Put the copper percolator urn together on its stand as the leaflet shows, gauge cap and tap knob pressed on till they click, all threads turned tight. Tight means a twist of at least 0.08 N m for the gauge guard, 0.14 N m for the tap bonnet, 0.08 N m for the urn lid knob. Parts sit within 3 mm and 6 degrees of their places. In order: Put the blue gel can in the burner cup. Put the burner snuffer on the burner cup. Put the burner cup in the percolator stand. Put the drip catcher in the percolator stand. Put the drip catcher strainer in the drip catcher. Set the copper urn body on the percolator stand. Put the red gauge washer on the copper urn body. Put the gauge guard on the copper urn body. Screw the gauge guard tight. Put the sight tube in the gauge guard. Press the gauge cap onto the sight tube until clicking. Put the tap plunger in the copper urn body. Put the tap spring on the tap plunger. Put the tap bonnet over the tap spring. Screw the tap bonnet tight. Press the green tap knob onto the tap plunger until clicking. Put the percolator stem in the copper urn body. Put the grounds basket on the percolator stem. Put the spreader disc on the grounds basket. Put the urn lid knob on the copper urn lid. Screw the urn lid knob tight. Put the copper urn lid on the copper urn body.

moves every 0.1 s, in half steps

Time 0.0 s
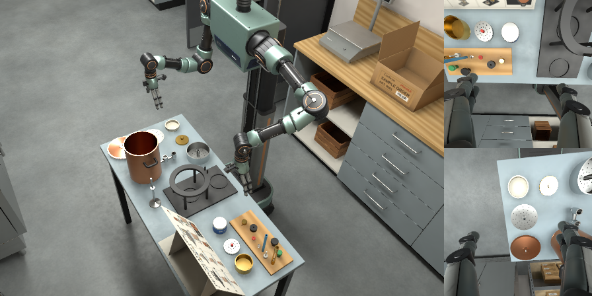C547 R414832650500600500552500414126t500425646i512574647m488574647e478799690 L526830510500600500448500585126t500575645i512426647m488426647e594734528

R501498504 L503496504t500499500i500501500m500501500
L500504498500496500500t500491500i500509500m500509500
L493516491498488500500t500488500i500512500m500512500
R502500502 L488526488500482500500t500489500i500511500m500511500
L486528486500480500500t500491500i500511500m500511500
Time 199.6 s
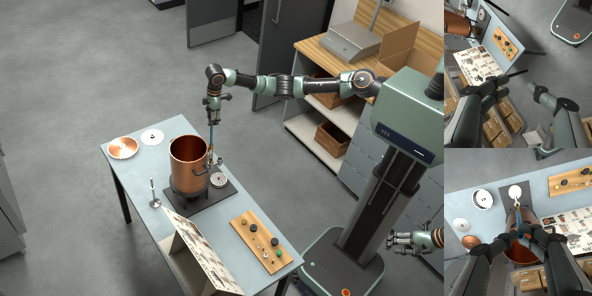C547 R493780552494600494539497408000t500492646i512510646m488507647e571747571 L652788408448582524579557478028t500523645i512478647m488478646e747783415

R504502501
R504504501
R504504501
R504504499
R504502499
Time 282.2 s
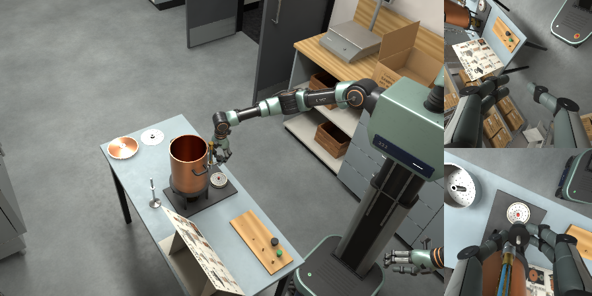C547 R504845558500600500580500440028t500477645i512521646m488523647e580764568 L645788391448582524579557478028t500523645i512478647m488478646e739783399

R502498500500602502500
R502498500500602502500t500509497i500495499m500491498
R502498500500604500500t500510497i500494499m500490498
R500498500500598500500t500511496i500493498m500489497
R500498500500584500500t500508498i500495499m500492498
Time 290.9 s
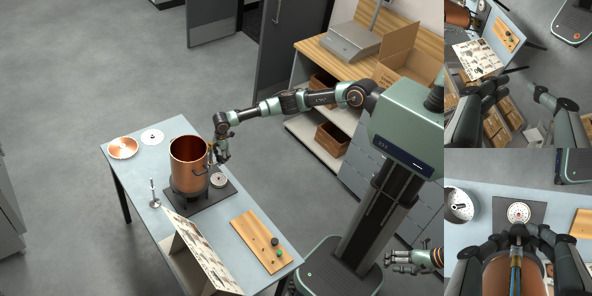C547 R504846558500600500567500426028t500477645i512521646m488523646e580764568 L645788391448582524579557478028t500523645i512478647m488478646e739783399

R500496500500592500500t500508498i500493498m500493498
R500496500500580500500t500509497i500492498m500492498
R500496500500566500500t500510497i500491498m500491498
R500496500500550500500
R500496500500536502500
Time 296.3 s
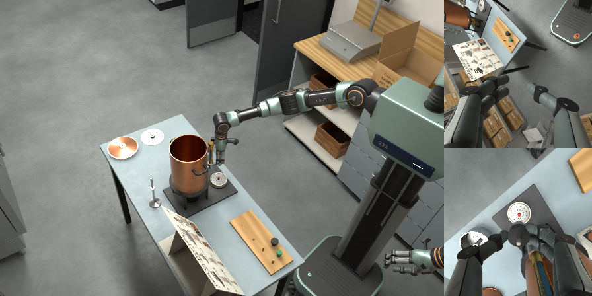C547 R505846558500600500494500400027t500477645i512520646m488523646e580764568 L646788391448582524579557478028t500523645i512478647m488478646e739783399

R498496500500526500500
hold
hold
hold
R499498496498494502500
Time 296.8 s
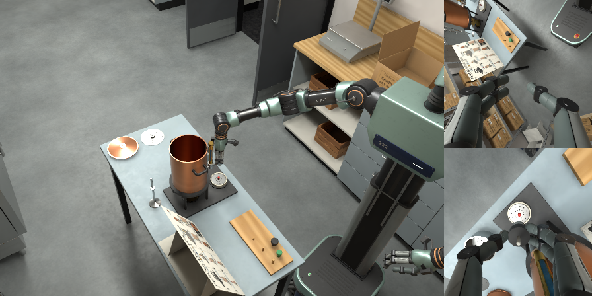C547 R505846558501600500487500401027t500477645i512520646m488523646e580764568 L645788391448582524579557478028t500523645i512478647m488478646e739783399

R499498492498490502500
hold
hold
R499498496500498500500
hold
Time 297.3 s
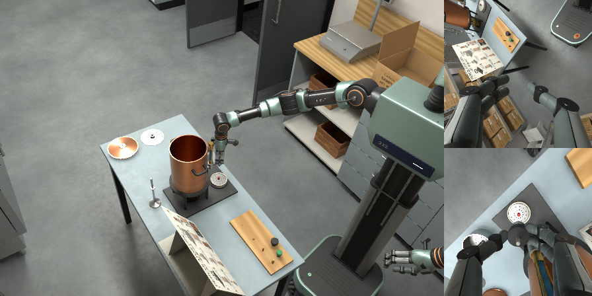C547 R505846558500600501491501400027t500477645i512520646m488522646e580765568 L645788391448582524579557478028t500523645i512478647m488478646e739783399

hold
R499498494
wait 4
R502498500500500500500
hold
hold
hold
R502498500500500500500
hold
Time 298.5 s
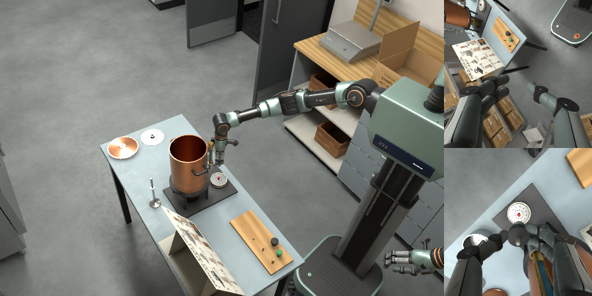C547 R505846557501600501491502400027t500477645i512520646m488522646e580765568 L645788391448582524579557478028t500523645i512478647m488478646e739783399

hold
hold
Rt500507498i500496499m500494499
R500498498498500502500t500502500i500499500m500498500
R499498494496500503500t500499500i500501500m500501500
Rt500498500i500502500m500502500
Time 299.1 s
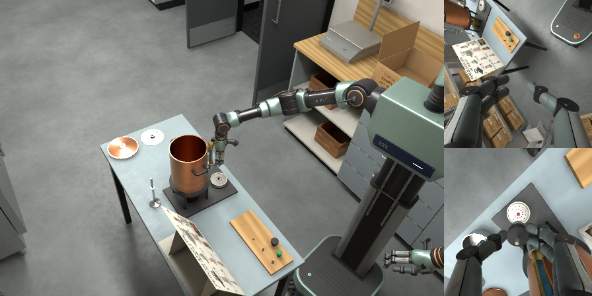C547 R505846557500600500491500400030t500474646i512520647m488523647e580765568 L646788391448582524579557478028t500523645i512478647m488478646e739783399

R499498496t500498500i500504500m500504500
Rt500497500i500506500m500505500
Rt500494500i500509500m500506500
Rt500494500
Rt500495499
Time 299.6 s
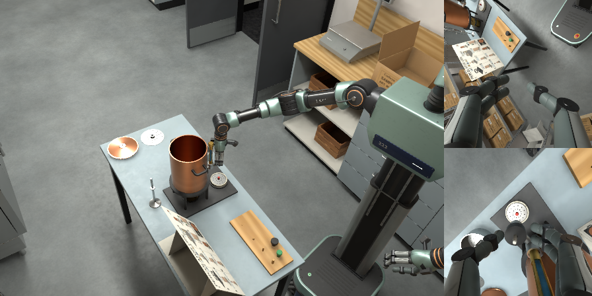C547 R504846556500600500491500400045t500467646i512529647m488529647e580765568 L645788391448582524579557478028t500523645i512478647m488478646e739783399

Rt500499500
Rt500501500
Rt500502500
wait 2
R502490502
R502468502
R504446501
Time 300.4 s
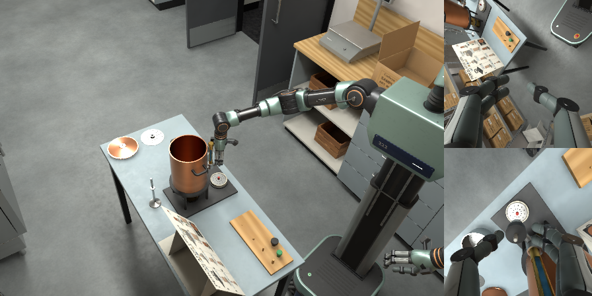C547 R504843557500600500491500400045t500468645i512530647m488530647e580763569 L645788391448582524579557478028t500523645i512478647m488478646e739783399

R504438501
R504446501
R504468499
hold
hold
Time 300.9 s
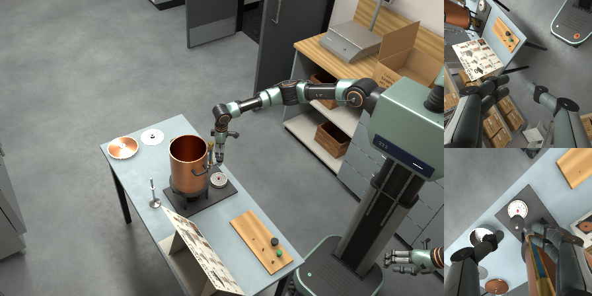C547 R504833557500600500491500400045t500468645i512530647m488530647e580757575 L645788391448582524579557478028t500523645i512478647m488478646e739783399

hold
hold
R506498497500498500500i500499500m500499500
R521504479500494500500t500501500
R538512454500488500500t500505499i500496499m500496499
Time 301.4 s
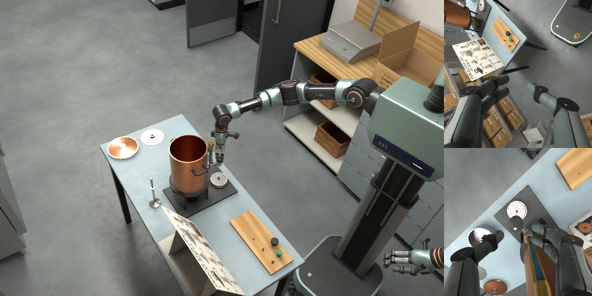C547 R506833555500600500493500400045t500468645i512530647m488530647e581757576 L645788391448582524579557478028t500523645i512478647m488478646e739783399

R552518428500480500500t500501500i500499500m500499500
R562524412500476500500t500505499i500496499m500496499
R567530406500474500500t500501500i500499500m500500501
R565532406500474500500t500503500i500497500m500498500
R564532406500472500500t500499501i500500501m500501501
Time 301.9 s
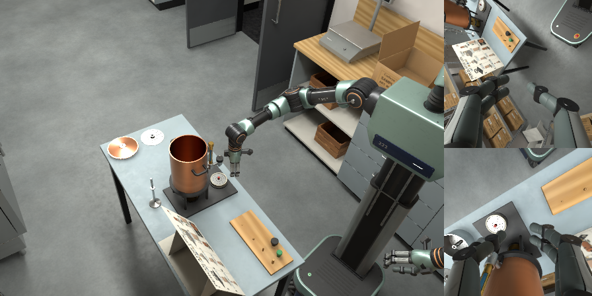C547 R521841532500600501515501401038t500472645i512527646m488527647e588767574 L645788391448582524579557478028t500523645i512478647m488478646e739783399

R565534404498472500500
R564534406498474500500i500501500
R563536404500474500500
R561534404500474500500
R564536406500474500500
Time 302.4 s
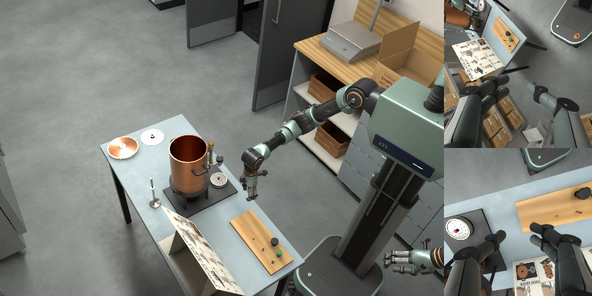C547 R537850509500600500537500407039t500471646i512527647m488528647e599786558 L645788391448582524579557478028t500523645i512478647m488478646e739783399

R563536404500474500500
R562536406500474500500
R563536404500474500500
R564536406500474500500
R562536408498474500500
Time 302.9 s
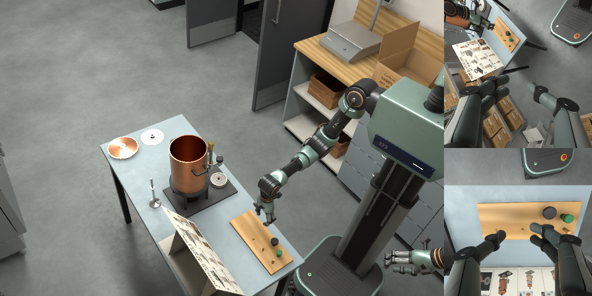C547 R555861480500600500561500420039t500471646i512527646m488528647e614798533 L645788391448582524579557478028t500523645i512478647m488478646e739783399

R564538406498474500500
R562536406500474500500
R560534409500474500500
R547528429500480500500
R535520449498486500500
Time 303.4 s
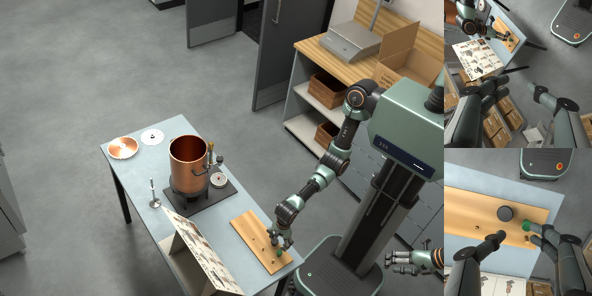C547 R570871456500600501577500437039t500471646i512527646m488528647e626798511 L646788391448582524579557478028t500523645i512478647m488478646e739783399

R519510475498492500500
R506502497
hold
hold
R500498502
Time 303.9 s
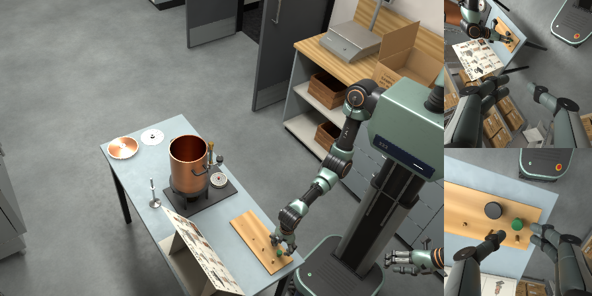C547 R573872453500600500580500439039t500471646i512527646m488528647e627797509 L646788391448582524579557478028t500523645i512478647m488478646e740783399

hold
R500500502
hold
hold
hold
R497520507
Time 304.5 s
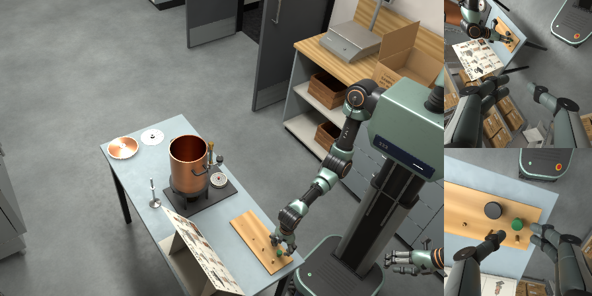C547 R573873453500600500579500439039t500471646i512527646m488528647e627797509 L646788391448582524579557478028t500523645i512478647m488478646e740783399

R495540509t500504500i500497500m500496500
R497546507t500505499m500495499
R498540502t500503500
R502526502t500505500i500495500m500494500
R502508502
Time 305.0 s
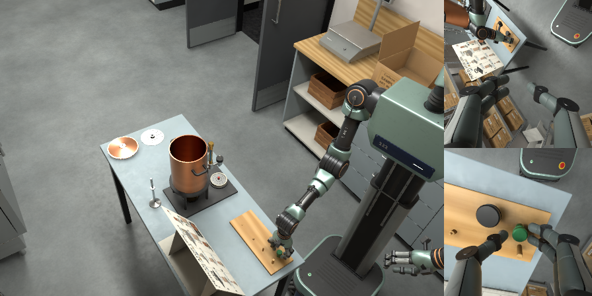C547 R572883453500600500579500439031t500476645i512524646m488523646e623796508 L645788391448582524579557478028t500523645i512478647m488478646e740783399

Rt500505500i500495500m500496500
Rt500505500i500495500m500495500
Rt500505500i500495500m500495500
R500500502t500505500i500495500m500495500
Rt500499500i500495500m500499500
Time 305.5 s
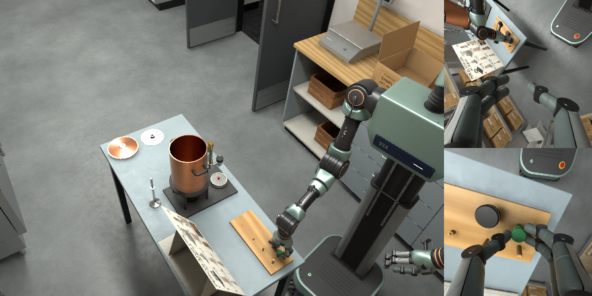C547 R572883453500600500579500439018t500482646i512518647m488517647e623796508 L646788391448582524579557478028t500523645i512478647m488478646e740783399

Rt500505498i500497499m500496498
Rt500513495i500492497m500490496
Rt500520491i500488495m500485494
Rt500516494i500490496m500489496
R500498502m500488496
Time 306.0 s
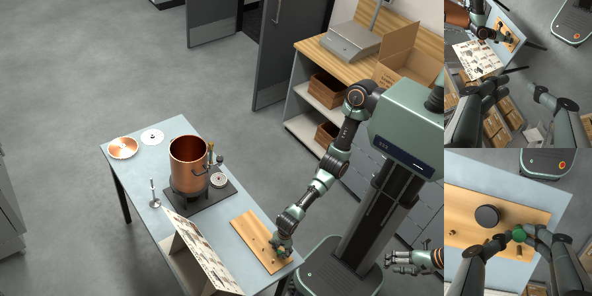C547 R572883453500600500579500439015t500484645i512516646m488516646e623796508 L646788391448582524579557478028t500523645i512478647m488478646e740783399

R500494502i500489496
R500478502
R498458500
R484440488
R471432478
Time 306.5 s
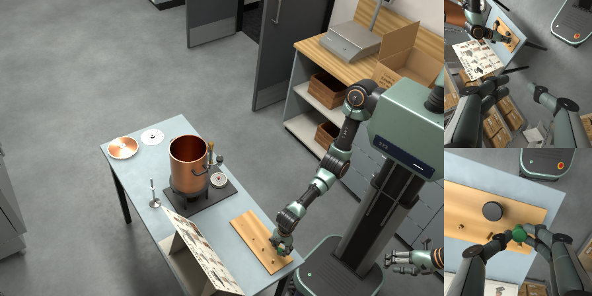C547 R571876452500600500579500439015t500484645i512516646m488516646e624797508 L646788391448582524579557478028t500523645i512478647m488478646e740783399

R459426467t500515494m500487496
R459428465500500498500
R467438468500500500500m500487495
R479454477
R490474487
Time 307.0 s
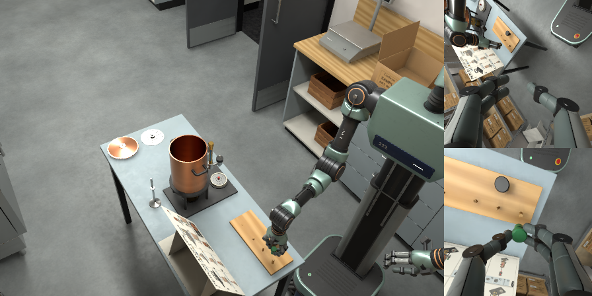C547 R561859444500600500579500439015t500484645i512516646m488516647e617793501 L645788391448582524579557478028t500523645i512478647m488478646e740783399

hold
Rt500516493i500488495
hold
hold
R500498502t500517493i500487495m500486495
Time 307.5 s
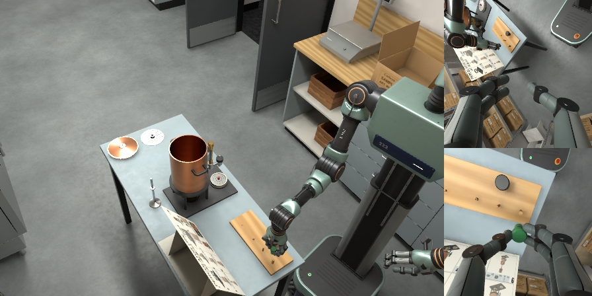C547 R561858443500600500579500439015t500484645i512516646m488516647e616792500 L646788391448582524579557478028t500523645i512478647m488478646e740783399

B500499497
B501496489
B503491477
R499500504500500500500 B504486464
B505481453
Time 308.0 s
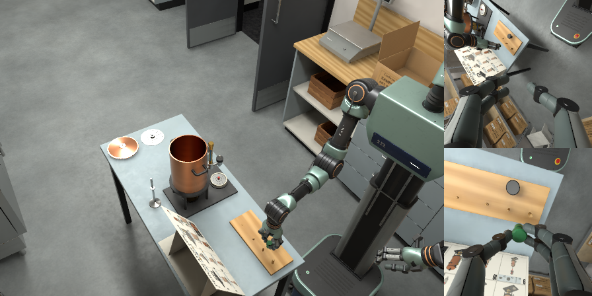C547 R557857450500600500577500436015t500484645i512516646m488516647e614792507 L639788394449581527578557474028t500523645i512478647m488478646e730783398

B506477444
B507474436
B506472430
B506471426
R505496503 B507470424
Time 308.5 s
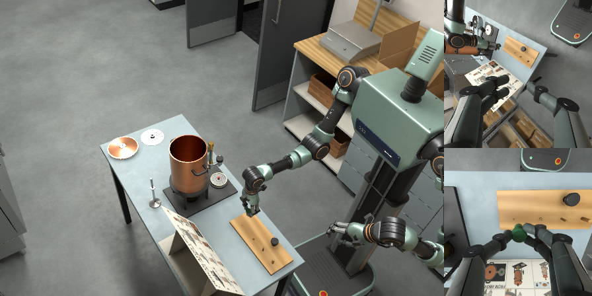C547 R537858491500600500559500420015t500484645i512516646m488516647e607792534 L604789417457582538570557457028t500523645i512478647m488478646e693783399

B507470424
B507470424
B506473430
B506475435
B505478444
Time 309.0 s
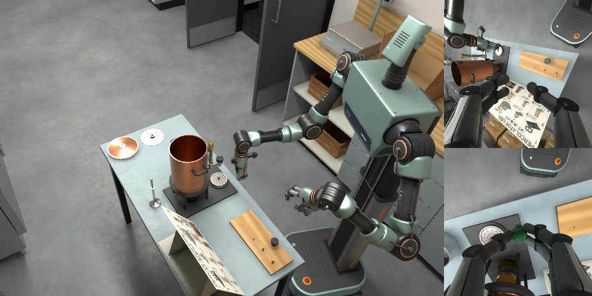C547 R528858547500600500533500406015t500484645i512516646m488516647e607793563 L570788457470582549554557438028t500523645i512478647m488478646e654783411

B505481452
B504486463
B502491476
B501496488
hold
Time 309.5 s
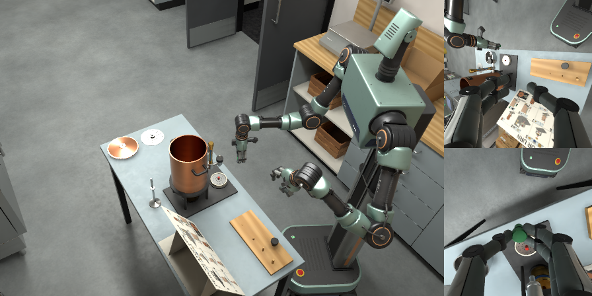C547 R530858570500600500521500402015t500484645i512516646m488516647e609793577 L561788476476582552546557432028t500523645i512478647m488478646e638783420

hold
hold
hold
hold
R488478500 L476506516502500502500t500499500i500502499m500501500
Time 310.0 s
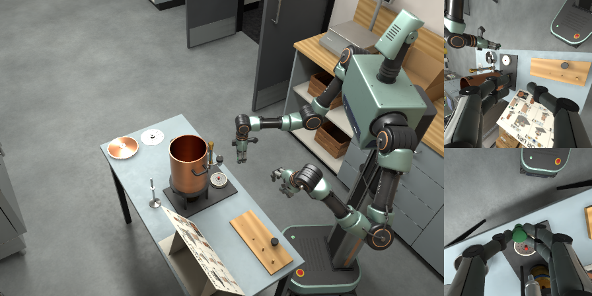C547 R530858569500600500521500402015t500484645i512516646m488516647e609792577 L561788475476582552546557432028t500523645i512478647m488478646e638783420

R475456491 L449514523505500505500t500498500i500503499
R460436486 L426522533507498507500t500493498i500507498m500505499
R453424482 L413526539507498509500t500498500i500502500m500501500
R451418481 L409526543509498509500t500494498i500505499m500505499
R453422480498500498500 L411526541510498511500t500502501i500498501m500499501
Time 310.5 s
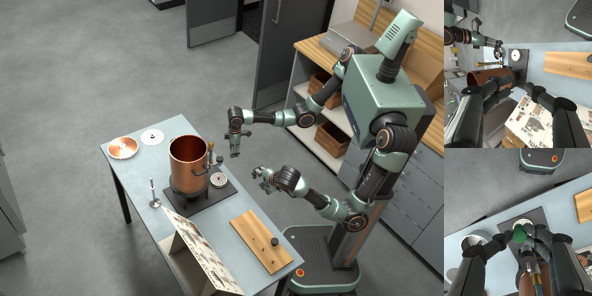C547 R519841565500600500521500402015t500484645i512516646m488516647e599786574 L540795483471576558543565437020t500519644i512482646m488481646e624793445

R449424479 L413526539508498511500
R444430478 L411526539508498511500
R449454479 L411526539508496511500
R457482484 L409528539510496511500
R477510491 L409528539510496511500
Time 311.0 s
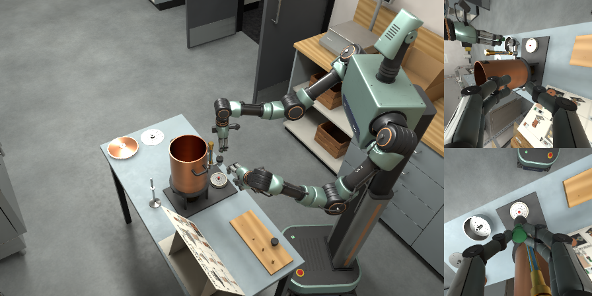C547 R505827559501600499521499402015t500484645i512516646m488516647e584773572 L515802494464568564538573444023t500521645i512481647m488480647e611791461

R493526497 L408526537508498511500
R504518499 L410526537508498511500
R504504501 L412526537510496511500
R504498501500498502500 L425522529507496509500
L444516520505496507500
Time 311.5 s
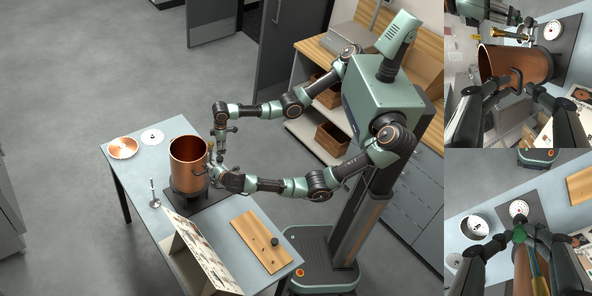C547 R504831559500600499522499402015t500484645i512516646m488516647e583772572 L491810505458559569532581450023t500521645i512481647m488480647e596781468

L471508508
L494500501
hold
hold
hold
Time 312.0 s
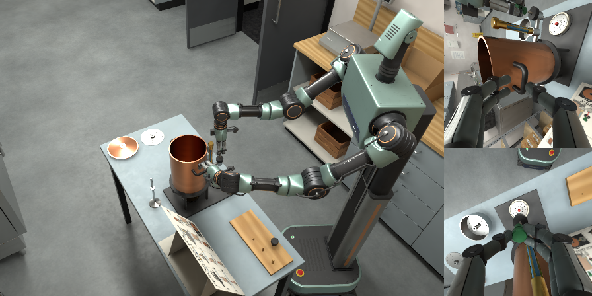C547 R504831559500600499522499402015t500484645i512516646m488516647e583772572 L487811506456558569531582451023t500521645i512481647m488480647e593778468

hold
R504502497 L501516496
R507506495498502500500 L503532493
R507506495 L505530495
L504518497
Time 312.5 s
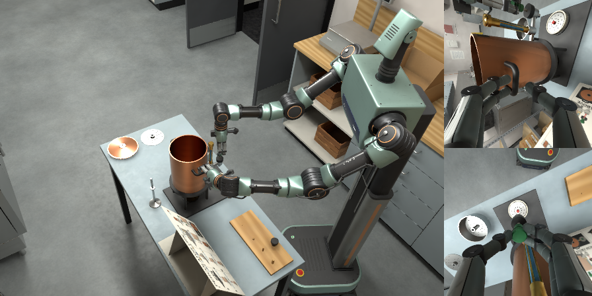C547 R504833558500600499521499402015t500484645i512516646m488516647e584773572 L487816505456558569531582451023t500521645i512481647m488480647e593778468

L504512499
L504508501
L504508501
L502506502m500501500
hold
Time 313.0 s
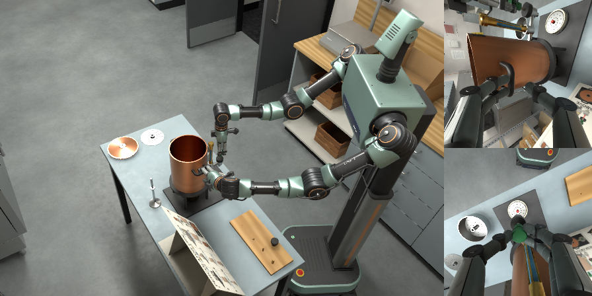C547 R505833558500600499521499402015t500484645i512516646m488516647e583772572 L487818505456557569531582452025t500521645i512478647m488478647e593778467

Lm500503499
Li500503499
R500498502500500502500
R500500502
R502506500 Li500503500m500503500
R502508500500498500500
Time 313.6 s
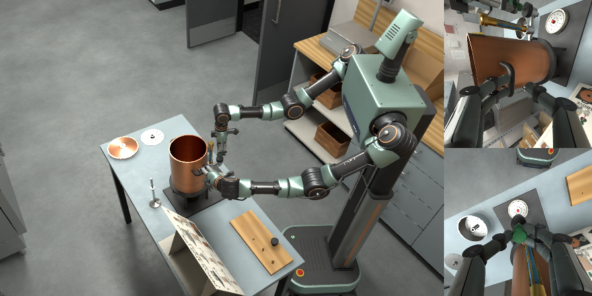C547 R504834558499600499521499402015t500484645i512516646m488516647e584773572 L487818505456557569531582452025t500521645i512479646m488479647e593778468

R502508502 Lm500504500
R502508502 Li500504500
R502510502
R502508502
Lm500504499
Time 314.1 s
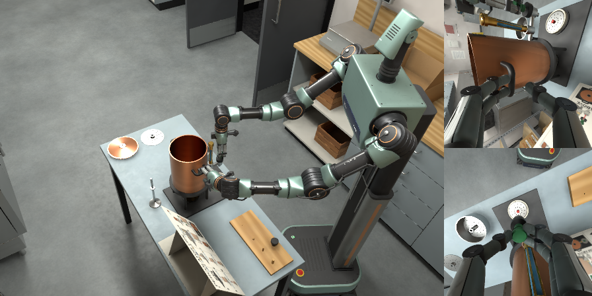C547 R504836558499600499522499402015t500484645i512516646m488516647e584773572 L487817505456557569531582452024t500521645i512479647m488479647e593778467

R502502500 Li500504499
hold
Ri500486495m500485494
Rt500519491i500485494m500483493 L504506501500500498500
Rt500522490i500483493m500481492 Lm500504499
R502506502t500524488i500481492m500480491
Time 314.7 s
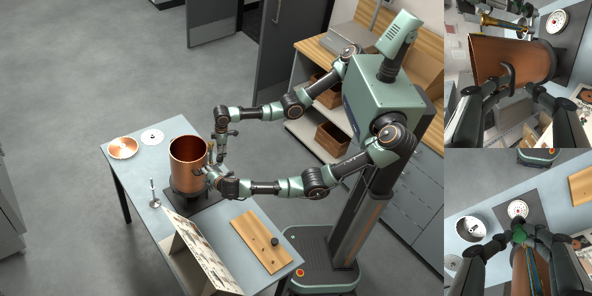C547 R504836558499600499522499402015t500484645i512516646m488516646e584772572 L487817505456557569531582452023t500521645i512480647m488480647e593778467

R502510502
R502512502m500480491
R504514501 L502506502
R504516501
hold
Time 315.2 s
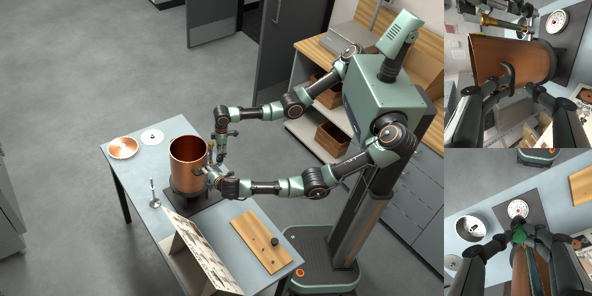C547 R504837558499600499522499402014t500484645i512515646m488515646e583772572 L488817505455557569531582452023t500521645i512480647m488480647e593778467

R504518501 Li500504499
hold
R504516501
hold
R504518501
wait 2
R504508501
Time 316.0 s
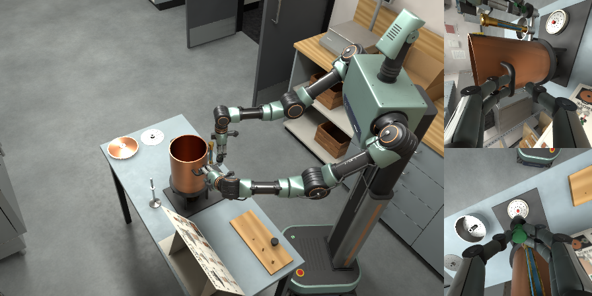C547 R504837558499600499522499402014t500484645i512515646m488515646e583772572 L488817505455557569531582452023t500521645i512480647m488480647e593778467

R504498501
R502496502t500525488
R502494500
R504496499
R504500499
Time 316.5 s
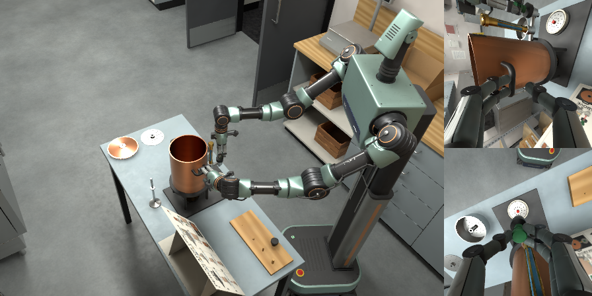C547 R504836558499600499522499402014t500484645i512516646m488515646e584773572 L487817505456557569531582452023t500521645i512480646m488480646e593778467

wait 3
Rt500513495i500490497m500490497
Rt500500499i500499500m500499500
Rt500499500i500501500m500501500
Rt500498500i500503500m500502500
Rt500497500i500504500m500504500
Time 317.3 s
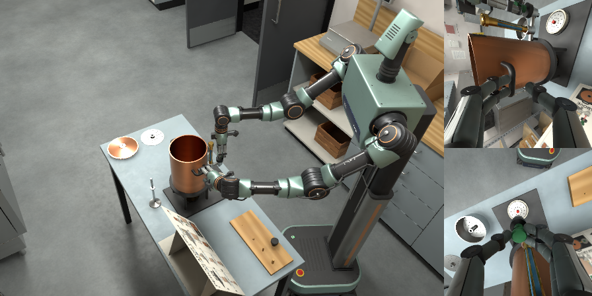C547 R504836558499600499522499402019t500481645i512518646m488518647e584773572 L487817505456557569531582452023t500521645i512480646m488480646e593778467

Rt500493500i500508500m500508500 Lm500503500
Rt500492500i500508500m500508500
Rt500494500i500505500 Li500503500
Rm500502500
hold
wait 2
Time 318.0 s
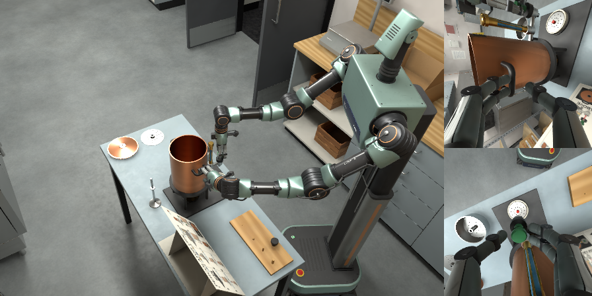C547 R504836558499600499522499402035t500473645i512525646m488525647e584773572 L487817505456557569531582452023t500521645i512480647m488480647e593778467

L502496502
L502480502m500503499
R502486502 L502464502
R504462501 L504456501i500499500m500499500
R504446499 L506466501i500498500m500498500
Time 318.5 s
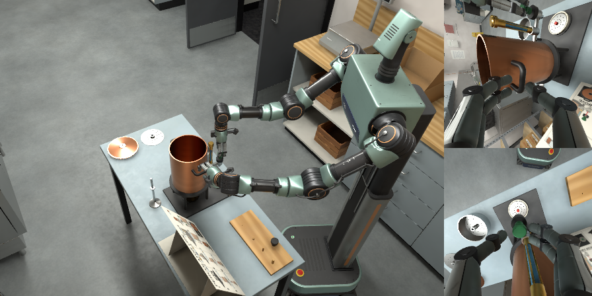C547 R504833558499600499522499402035t500473645i512525646m488525647e584773572 L487812505456557569531582452021t500521645i512483647m488483646e593778468

R504444499
R502458502 Li500498500m500498500
R502482502 Li500499500
L500498500
hold
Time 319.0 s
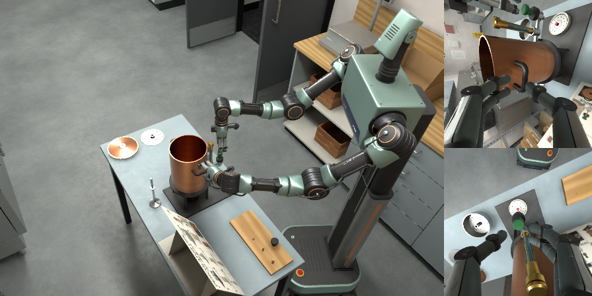C547 R504825558499600499522499402035t500473645i512525646m488525647e584773571 L487810505456557569531582452023t500521645i512480647m488480646e593778468

hold
R504496499
hold
R504496499 L506496501
R504496499
hold
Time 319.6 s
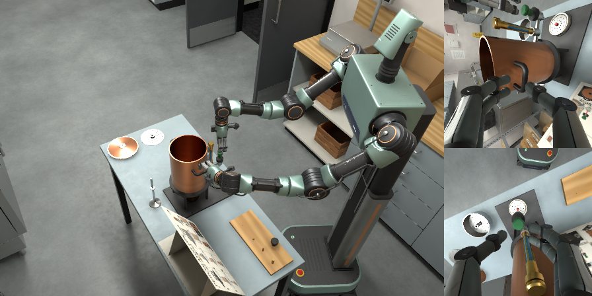C547 R504825558499600499522499402035t500473645i512525646m488525647e584773571 L488810505456558569531582452023t500521645i512480647m488480646e594779468

hold
hold
R512494531500504500500t500501500 L525490492498500498500
R521490564500506500500 L550482483495500497500
R527486593500508500500 L577476473493502493500
R532482611500510498500 L592470467491502491500
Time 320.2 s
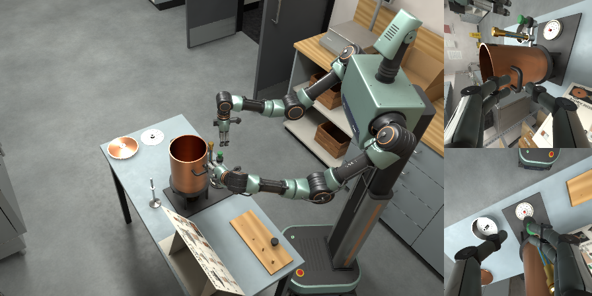C547 R507823569499600499518499402034t500474645i512525646m488525647e587777578 L497807502458561567533579449023t500521645i512480647m488480646e601784466

R533482623502512498500 L600468462491502491500
R533486621502512498500 L598470462490502489500
R531488619500512498500 L597470460490502489500
R529488621500512498500 L597470458490502489500
R527490619502512498500 L597472460490504489500
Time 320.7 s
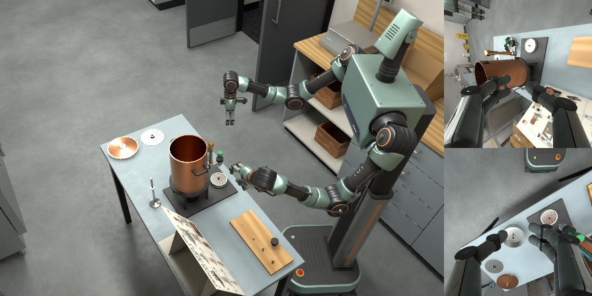C547 R516820603501600499507499400034t500474645i512525646m488525647e593781602 L523799491464570561540571442023t500521645i512480647m488480646e616793457

R527490619502512500500 L597470460490504489500
R527492621500512500500 L599470460490502489500
R525494620500510500500 L599470460490502489500
R524496624500512502500 L599472458490502489500
R523496620500512502500 L591474461492502489500
